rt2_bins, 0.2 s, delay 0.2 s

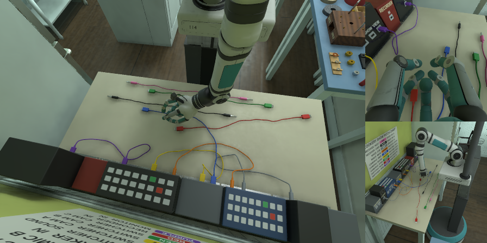R 413 -116 84, 25 -78 -58, -70 27 -66, 25, tips 0 -28 146, 27 -9 147, 7 10 146, 12 -17 93, -11 -4 147. Base. Camera 707 60 735, -39 -15 -91, -22 97 -7

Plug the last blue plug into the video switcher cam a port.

0 116 110 121 129 128 108 215 128 128 128 128 128 128 128 128 128 128 128 128 128 128 128 128 128 128
